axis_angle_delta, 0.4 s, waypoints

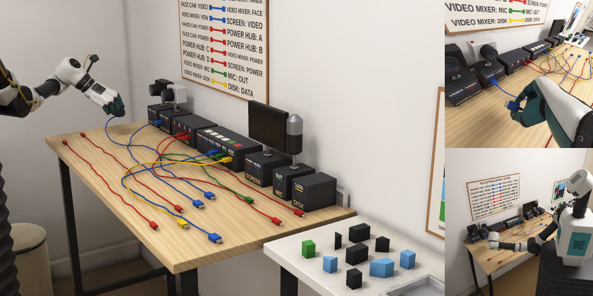R 579 -297 91, 47 -16 -87, -31 -95 1, 8, tips 16 29 125, 15 60 126, 7 44 65, -10 42 58, -21 41 52. Base. Camera -1243 -1198 600, 91 26 -31, 27 -96 -3

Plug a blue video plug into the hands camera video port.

position: 0.1 0.1 -0.1; gripper: 0.0; thumb: 0.1 0.4 -0.1; index: 0.1 -0.5 -0.2; middle: 0.0 0.0 0.2; ring: 0.0 -0.1 0.1; little: 0.1 0.0 0.1
base: 0.0 0.0 0.0
